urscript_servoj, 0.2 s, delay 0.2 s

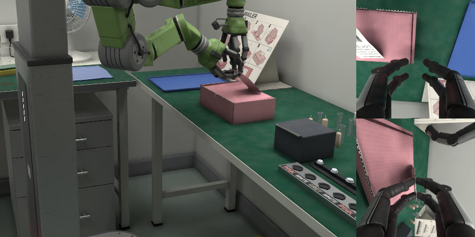R joints -39 -42 50 90 -20 -67 66, 486 -33 899, 82 1 -57, 57 1 82, 0, tips 18 -7 144, 18 6 145, -18 7 145, -18 -5 144. L joints -10 3 71 26 43 -124 -34, 560 110 904, 0 0 -100, -3 100 0, 29, tips 19 22 147, 18 -22 147, -18 -23 147, -18 22 147. Torso joints 734. Base. Camera -348 -1409 1281, 40 86 -32, 91 -41 2
servoj([-0.6880, -0.7262, 0.8801, 1.5692, -0.3404, -1.1695, 1.1472]) # right
rq_move(255) # right
set_thumb([0.018, -0.007, 0.144]) # right
set_index([0.018, 0.006, 0.145]) # right
set_middle([-0.018, 0.007, 0.145]) # right
set_ring([-0.018, -0.005, 0.144]) # right
servoj([-0.1802, 0.0537, 1.2320, 0.4572, 0.7588, -2.1709, -0.5972]) # left
rq_move(197) # left
set_thumb([0.019, 0.022, 0.147]) # left
set_index([0.018, -0.022, 0.147]) # left
set_middle([-0.018, -0.023, 0.147]) # left
set_ring([-0.018, 0.022, 0.147]) # left
set_torso([0.734])
set_base([0.000, 0.000, 0.0000])

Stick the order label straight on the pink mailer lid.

servoj([-0.7285, -0.7425, 0.8325, 1.5639, -0.4055, -1.1345, 1.2255]) # right
set_thumb([0.018, -0.003, 0.142]) # right
set_index([0.018, 0.003, 0.144]) # right
set_middle([-0.019, 0.001, 0.143]) # right
set_ring([-0.019, 0.002, 0.141]) # right
rq_move(196) # left
set_middle([-0.018, -0.022, 0.147]) # left
set_ring([-0.018, 0.023, 0.147]) # left
